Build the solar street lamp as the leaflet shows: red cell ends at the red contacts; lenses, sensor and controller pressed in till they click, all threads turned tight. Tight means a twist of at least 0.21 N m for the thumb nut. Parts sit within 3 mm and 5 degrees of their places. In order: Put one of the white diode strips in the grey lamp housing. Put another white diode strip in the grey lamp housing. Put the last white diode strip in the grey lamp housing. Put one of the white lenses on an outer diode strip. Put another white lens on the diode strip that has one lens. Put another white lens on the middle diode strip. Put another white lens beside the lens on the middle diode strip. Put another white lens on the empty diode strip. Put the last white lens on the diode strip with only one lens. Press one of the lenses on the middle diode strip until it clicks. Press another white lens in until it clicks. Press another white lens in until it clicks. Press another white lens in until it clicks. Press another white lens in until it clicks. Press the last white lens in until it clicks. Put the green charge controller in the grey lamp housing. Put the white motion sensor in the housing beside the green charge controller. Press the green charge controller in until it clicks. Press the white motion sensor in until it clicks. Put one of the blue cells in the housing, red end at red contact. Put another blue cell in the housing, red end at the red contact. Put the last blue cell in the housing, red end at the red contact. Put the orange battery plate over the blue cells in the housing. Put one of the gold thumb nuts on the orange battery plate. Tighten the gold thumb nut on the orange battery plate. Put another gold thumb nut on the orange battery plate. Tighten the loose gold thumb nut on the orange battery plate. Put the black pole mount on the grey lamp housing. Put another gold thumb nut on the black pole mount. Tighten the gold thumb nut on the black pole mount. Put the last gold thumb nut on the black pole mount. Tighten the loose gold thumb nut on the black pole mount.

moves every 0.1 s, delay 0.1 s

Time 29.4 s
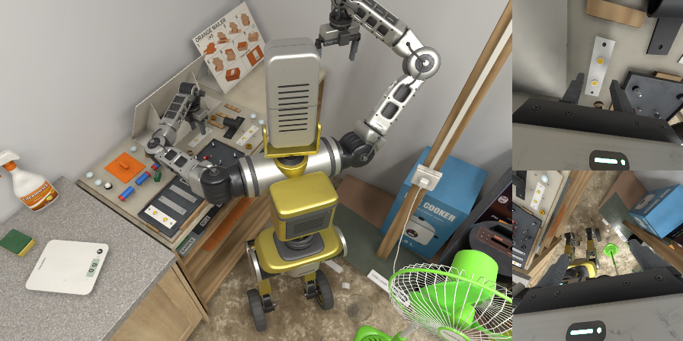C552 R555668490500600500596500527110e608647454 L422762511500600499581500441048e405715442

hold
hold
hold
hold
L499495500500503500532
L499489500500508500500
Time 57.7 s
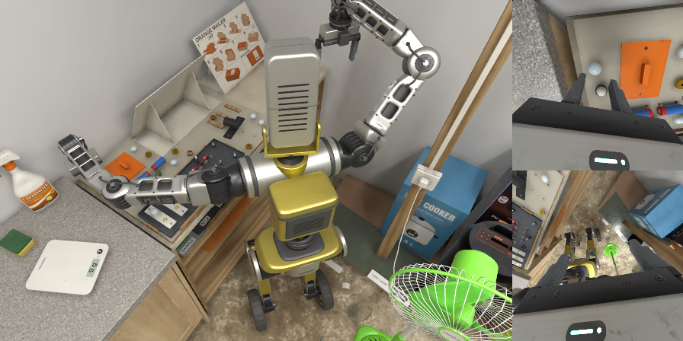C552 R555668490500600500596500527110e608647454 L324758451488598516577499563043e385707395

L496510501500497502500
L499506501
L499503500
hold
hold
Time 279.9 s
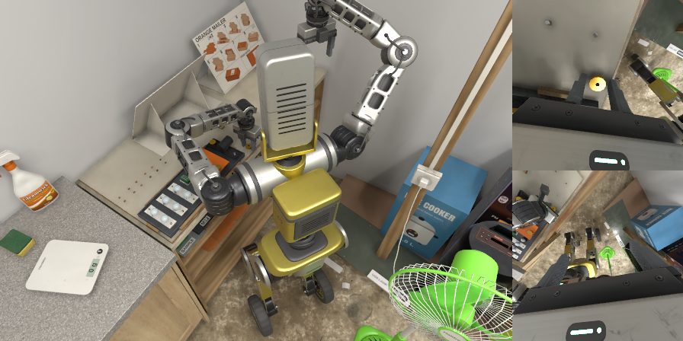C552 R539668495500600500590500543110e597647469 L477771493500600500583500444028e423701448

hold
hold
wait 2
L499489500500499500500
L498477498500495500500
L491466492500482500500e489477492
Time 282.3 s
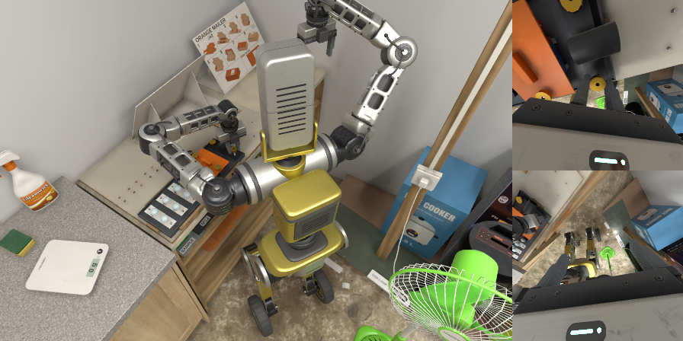C552 R539668495500600500590500543110e596648468 L463759478500600500590500544027e407692434

L501509500
L500510500
L500509500
L500507500
hold
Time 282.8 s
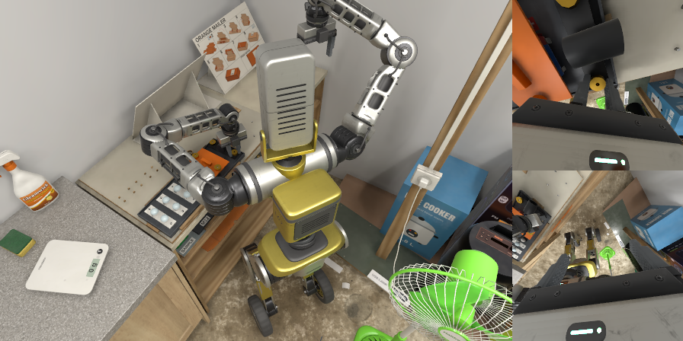C552 R539668495500600500590500543110e596648468 L463763478500600500590500544027e407694434

hold
hold
L500502500500524500500e500499500
L500502500500548500500
L500502500500558500500
L501502500500559500500
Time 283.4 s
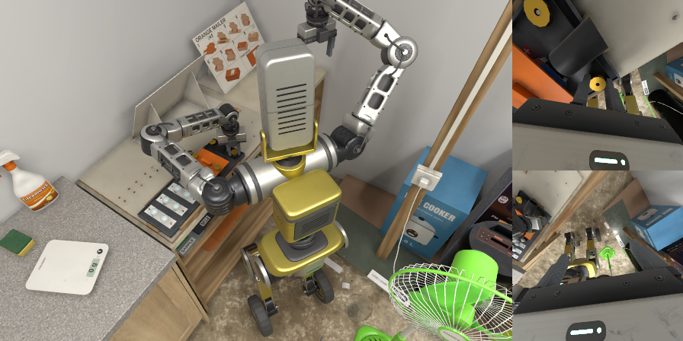C552 R539668495500600500590500543110e597648468 L463763478500600500599500489027e407694435

L501502500500559500500
L501502500500559500500e500499500
L500502500500559500500
L500502500500560500500
L501502500500559500500
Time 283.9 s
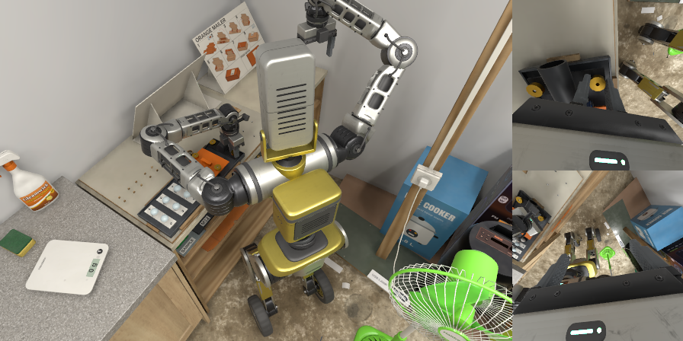C552 R539668495500600500590500543110e597648468 L463763478500600500537500407027e407695434

L501502500500559500500
L501502500500559500500
L500502499500559500500
L500502499500560500500e500501500
L500502499500560500500
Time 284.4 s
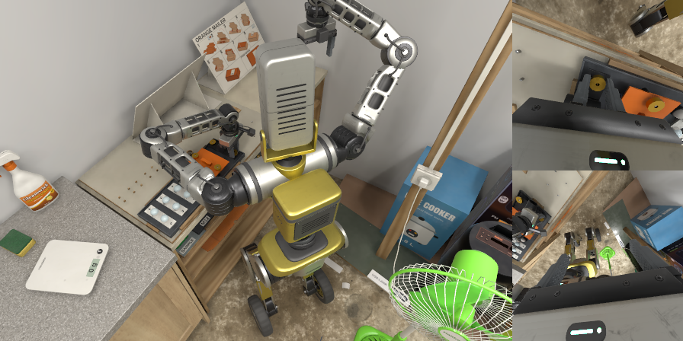C552 R539668495500600500590500543110e597647468 L463763478500600500427500432027e407696434

L501502500500559500500
L500502500500559500500
L500502499500559500500
L500502499500559500500e500499500
L500502499500559500500
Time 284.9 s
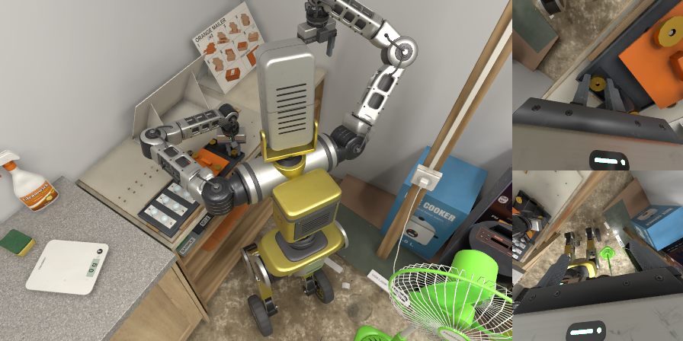C552 R539668495500600500590500543110e597647469 L463763478500600500403500523027e406697434

L500502500500556501500
L500502500500535500500
L500502500500513500500
hold
hold
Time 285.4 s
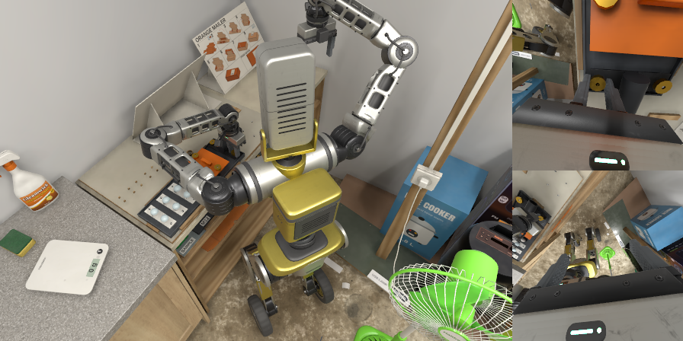C552 R539668495500600500590500543110e597647469 L463763478500600500428500569027e406697434

L500502500500475500510
L500502500500450500506
L500502500500440500500e502497501
L500500500500440500500
L500499500500440500500
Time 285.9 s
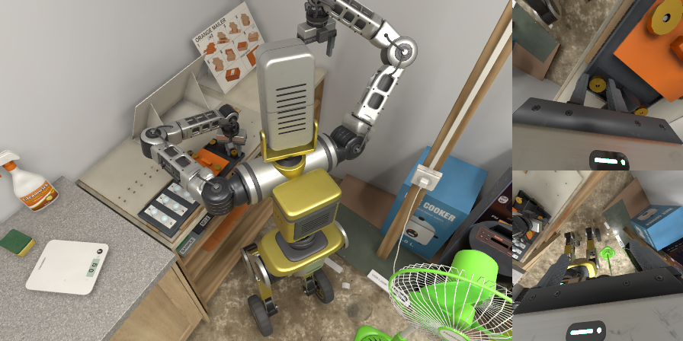C552 R539668495500600500590500543110e596648468 L463764478500600500400500496033e407696434

L500499500500440500500
L500500500500440500500
L500500500500440500500
L500500500500440499500e499497499
L500500500500439499500
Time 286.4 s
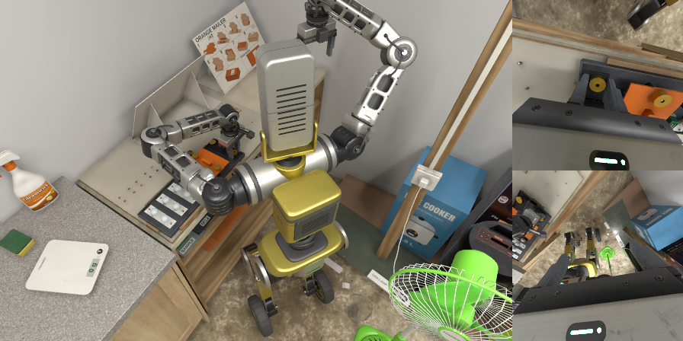C552 R539668495500600500590500543110e596648468 L463764478500600500460500408033e407696434

L500500500500439500500
L500501500500440500500
L500500500500440500500
L500500500500440500500e502496501
L500500500500440500500
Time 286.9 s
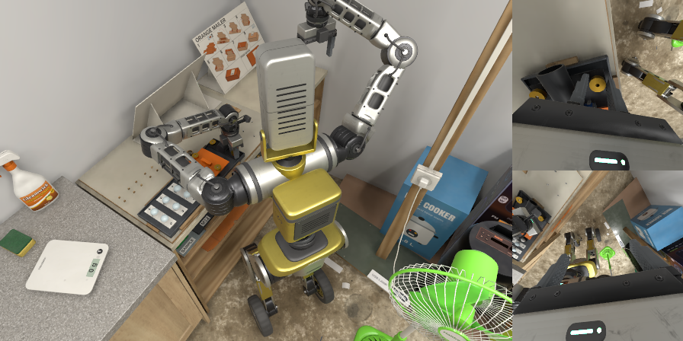C552 R539668495500600500590500543110e596648468 L463764478500600500566500425033e407695434

L500500500500440500500
L500500500500440500500
L500500500500439500500
L500500500500439500500e500497500
L500500500500440500500
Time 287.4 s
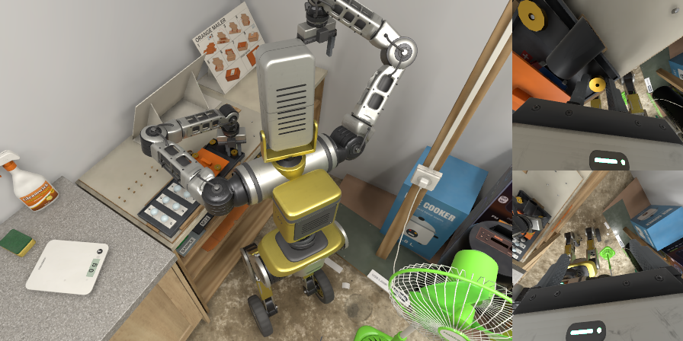C552 R539668495500600500590500543110e596648468 L463764478500600500596500527033e407694434

L500500500500440500500
L500500500500440500500e501495500
L500500500500440500500
L500500500500440500500
L500500500500440500500
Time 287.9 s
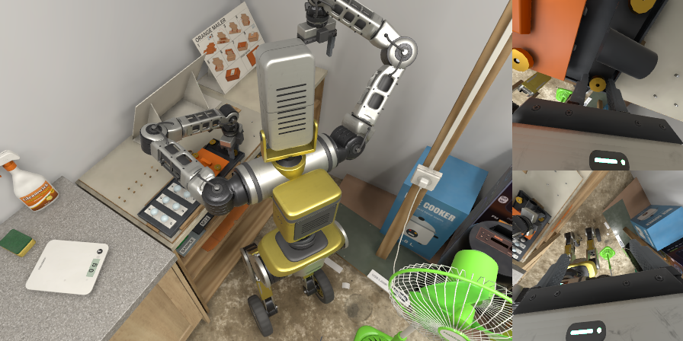C552 R539668495500600500590500543110e596648468 L463764478500600500518500598033e408692435

L500500500500444500500
L500500500500464500500
hold
L500500500500498500500
hold
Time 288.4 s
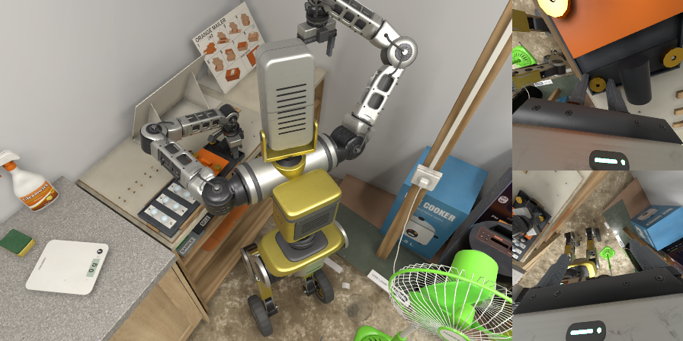C552 R539668495500600500590500543110e596648468 L463764478500600500464500593033e408692435

hold
L500500500500525500467
L500500500500550500500e500500500
L500500500500560500500
L500500500500560500500
L500500500500560500500
